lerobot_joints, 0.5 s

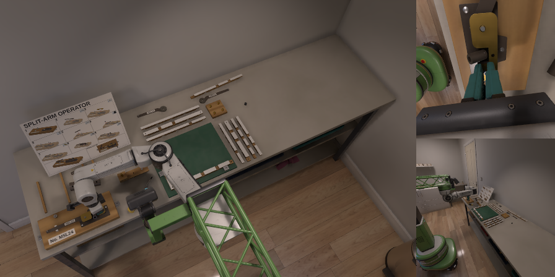R joints -2 90 -95 84 -89 85 -11, 694 379 909, -1 0 -100, 99 12 -1, 9. Torso joints 366. Base. Camera 33 221 2460, 44 -25 -86, -45 -89 4
{"j1.pos": -1.9, "j2.pos": 89.9, "j3.pos": -95.2, "j4.pos": 84.1, "j5.pos": -89.3, "j6.pos": 84.9, "j7.pos": -10.9, "grip.pos": 9, "t1.pos": 365.9, "forward.pos": 0.0, "left.pos": 0.0, "turn_left.pos": 0.0}

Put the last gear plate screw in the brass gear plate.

{"j1.pos": -1.8, "j2.pos": 91.2, "j3.pos": -94.2, "j4.pos": 84.3, "j5.pos": -88.1, "j6.pos": 86.0, "j7.pos": -11.0, "grip.pos": 16, "t1.pos": 365.9, "forward.pos": -0.1, "left.pos": 0.0, "turn_left.pos": 0.0}
